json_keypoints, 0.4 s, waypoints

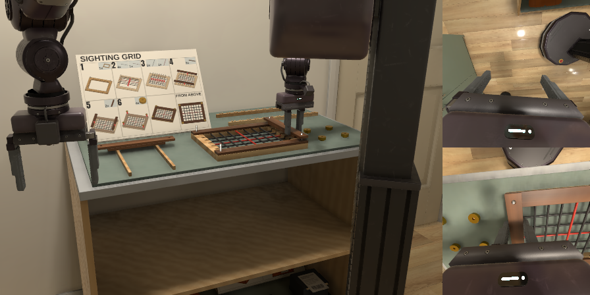R 135 -438 53, 0 0 -100, 79 62 0, 29. L 449 329 162, 0 0 -100, -88 -47 0, 110. Base. Camera -15 939 463, 26 -91 -32, -96 -27 0
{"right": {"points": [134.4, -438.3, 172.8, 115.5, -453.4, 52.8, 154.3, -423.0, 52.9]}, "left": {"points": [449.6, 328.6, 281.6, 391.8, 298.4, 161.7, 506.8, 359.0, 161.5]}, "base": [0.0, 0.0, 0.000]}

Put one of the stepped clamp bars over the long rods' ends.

{"right": {"points": [134.4, -437.9, 163.3, 127.2, -444.2, 43.2, 142.9, -431.9, 43.3]}, "left": {"points": [450.0, 328.6, 281.5, 392.1, 298.4, 161.6, 507.1, 358.9, 161.3]}, "base": [0.0, 0.1, 0.000]}
